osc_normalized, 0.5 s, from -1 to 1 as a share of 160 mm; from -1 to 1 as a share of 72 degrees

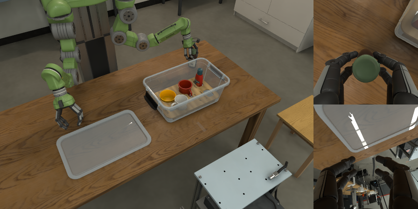R 582 -360 991, 50 -1 -87, 33 92 18, 47, tips 19 -32 146, 18 31 147, -18 31 147, -18 -31 147. L 277 592 838, 33 17 -93, 45 -89 0, 33, tips 19 23 147, 18 -26 147, -18 -26 147, -18 25 147. Base. Camera 1461 -408 1939, -60 35 -72, 51 86 0

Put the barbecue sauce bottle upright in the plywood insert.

[0.000, 0.000, 0.000, 0.000, 0.000, 0.000, 0.25, 0.000, 0.000, 0.000, 0.000, 0.000, 0.000, 0.000, 0.000, 0.000, 0.000, 0.000, 0.000, 0.000, 0.000, 0.077, 0.000, 0.000, 0.000, 0.76, -0.003, -0.075, -0.036, 0.000, 0.116, -0.053, 0.000, 0.149, -0.042, 0.000, -0.111, -0.048, 0.000, 0.000, 0.000]
